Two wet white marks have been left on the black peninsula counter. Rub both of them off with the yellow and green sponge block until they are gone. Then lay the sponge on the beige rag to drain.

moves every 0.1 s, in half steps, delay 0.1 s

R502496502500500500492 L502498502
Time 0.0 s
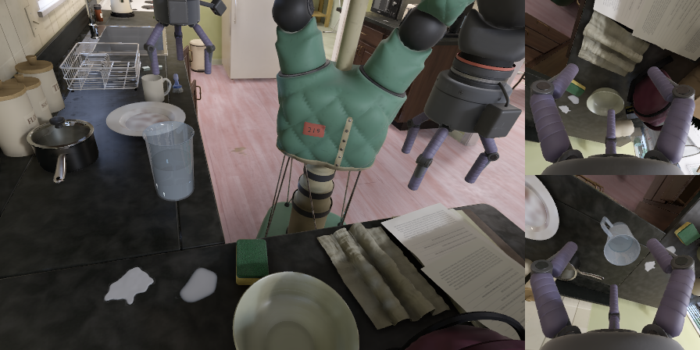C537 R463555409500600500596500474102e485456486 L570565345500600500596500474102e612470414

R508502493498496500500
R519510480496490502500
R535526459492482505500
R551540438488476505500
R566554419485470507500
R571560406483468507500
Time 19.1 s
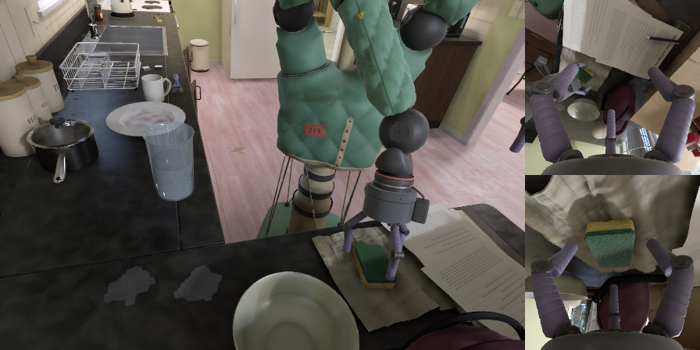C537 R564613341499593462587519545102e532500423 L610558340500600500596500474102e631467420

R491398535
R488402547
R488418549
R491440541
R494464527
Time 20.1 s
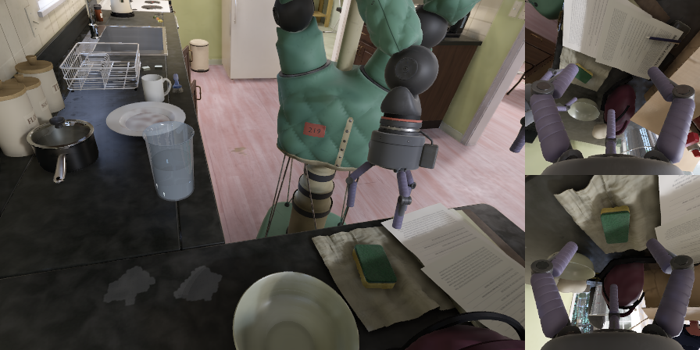C537 R562592349499593462587519545102e528482433 L610558340500600500596500474102e631467420

hold
hold
hold
hold
hold
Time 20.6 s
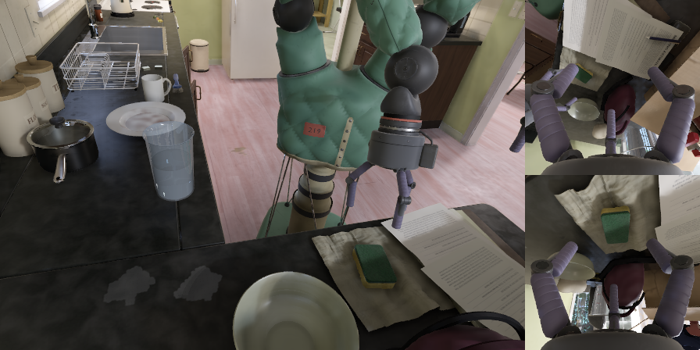C537 R562592349499593463587519545102e528482433 L610558340500600500596500474102e631467420

hold
hold
hold
hold
hold
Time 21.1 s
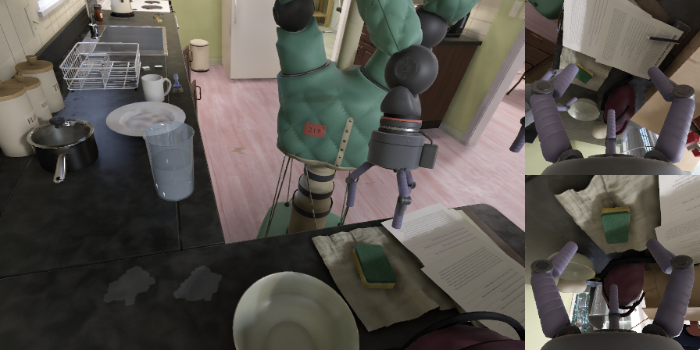C537 R562592349499593463587519545102e528482433 L610558340500600500596500474102e631467420

hold
hold
hold
hold
hold
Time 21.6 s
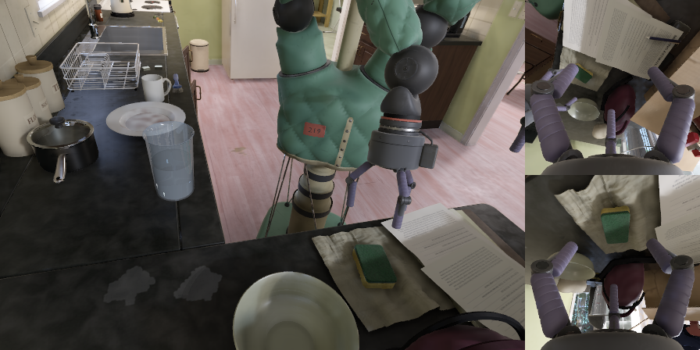C537 R562592349499593463587519545102e528482433 L610558340500600500596500474102e631467420

done
